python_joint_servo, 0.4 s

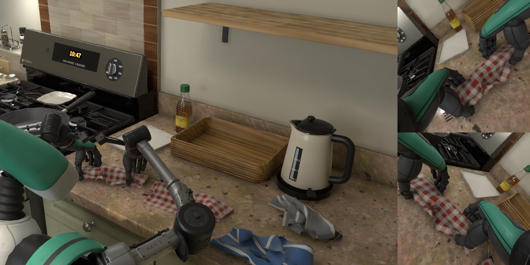R joints 112 26 -73 95 -102 74 -145, 574 54 929, -5 9 -99, 80 60 1, 50, tips 16 17 124, 21 80 125, 4 85 125, -13 81 122, -27 83 109. L joints 121 65 -79 127 74 -86 70, 522 181 929, 2 -9 -100, -99 -12 -1, 69, tips 15 -6 125, 21 -89 126, 4 -92 125, -13 -89 122, -28 -91 109. Torso joints 101. Base. Camera -308 -752 1638, 77 48 -42, 54 -84 4
right.servo_j([1.947, 0.447, -1.265, 1.661, -1.787, 1.284, -2.532])
right.gripper.move(0.050)
right.move_thumb(0.016, 0.017, 0.124)
right.move_index(0.021, 0.080, 0.125)
right.move_middle(0.004, 0.085, 0.125)
right.move_ring(-0.013, 0.081, 0.122)
right.move_little(-0.027, 0.083, 0.109)
left.servo_j([2.112, 1.136, -1.378, 2.211, 1.284, -1.500, 1.219])
left.gripper.move(0.069)
left.move_thumb(0.015, -0.006, 0.125)
left.move_index(0.021, -0.089, 0.126)
left.move_middle(0.004, -0.092, 0.125)
left.move_ring(-0.013, -0.089, 0.122)
left.move_little(-0.028, -0.091, 0.109)
torso.move(0.101)
base.move(0.000, 0.000, 0.000)

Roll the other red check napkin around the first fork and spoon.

right.servo_j([1.945, 0.446, -1.267, 1.658, -1.783, 1.287, -2.533])
right.gripper.move(0.040)
right.move_thumb(0.016, 0.021, 0.124)
right.move_index(0.021, 0.076, 0.125)
right.move_middle(0.004, 0.078, 0.125)
right.move_ring(-0.013, 0.073, 0.122)
right.move_little(-0.027, 0.075, 0.109)
left.servo_j([2.110, 1.135, -1.380, 2.209, 1.287, -1.500, 1.219])
left.gripper.move(0.052)
left.move_thumb(0.016, -0.016, 0.124)
left.move_index(0.021, -0.082, 0.126)
left.move_middle(0.004, -0.083, 0.125)
left.move_ring(-0.013, -0.080, 0.122)
left.move_little(-0.028, -0.083, 0.109)
